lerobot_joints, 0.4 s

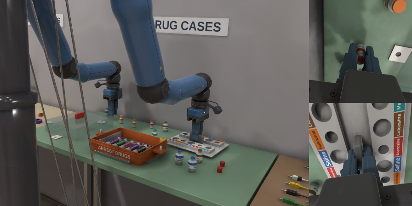R joints -1 18 76 0 -93 -90, 545 -207 40, 0 0 -100, 100 2 0, 12. L joints 8 22 69 0 -90 -93, 565 286 36, 1 0 -100, -100 -10 -1, 15. Torso joints 752. Base. Camera -490 -747 449, 78 58 -23, 60 -80 5
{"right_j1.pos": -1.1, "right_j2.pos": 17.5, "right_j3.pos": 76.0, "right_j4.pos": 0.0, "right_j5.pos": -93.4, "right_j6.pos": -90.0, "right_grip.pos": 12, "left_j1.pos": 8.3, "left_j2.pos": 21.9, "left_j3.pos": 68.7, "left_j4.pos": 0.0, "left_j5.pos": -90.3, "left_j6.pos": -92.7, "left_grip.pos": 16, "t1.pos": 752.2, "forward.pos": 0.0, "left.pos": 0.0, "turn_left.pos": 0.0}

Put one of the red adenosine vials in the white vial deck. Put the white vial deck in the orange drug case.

{"right_j1.pos": -3.8, "right_j2.pos": 13.7, "right_j3.pos": 91.4, "right_j4.pos": 0.0, "right_j5.pos": -104.9, "right_j6.pos": -66.3, "right_grip.pos": 0, "left_j1.pos": 5.1, "left_j2.pos": 11.3, "left_j3.pos": 96.2, "left_j4.pos": 0.0, "left_j5.pos": -107.1, "left_j6.pos": -89.5, "left_grip.pos": 10, "t1.pos": 752.3, "forward.pos": 0.0, "left.pos": 0.0, "turn_left.pos": 0.0}
